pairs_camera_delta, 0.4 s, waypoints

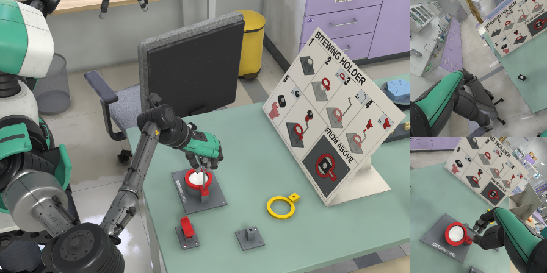R -6 73 1176, 1 73 68, 94 -23 24, 9, tips 15 35 125, 24 60 126, 6 59 126, -10 43 56, -22 41 51. L -220 -341 1311, 0 75 67, -91 27 -31, 96, tips 15 12 123, 21 -106 124, 4 -106 125, -13 -107 122, -28 -104 102. Base. Camera 955, 0 -75 -67

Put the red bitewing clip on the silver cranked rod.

R: position x=+0 y=-7 z=-6 grip=+4 thumb thumb_x=+0 thumb_y=-2 thumb_z=-1 index index_x=+0 index_y=+2 index_z=+0 middle middle_x=+0 middle_y=+3 middle_z=-1 ring ring_x=+0 ring_y=-1 ring_z=+7 little little_x=+0 little_y=-1 little_z=+6 | L: position x=+0 y=+0 z=+0 | base forward=+0 left=+0 turn_left=+0.0
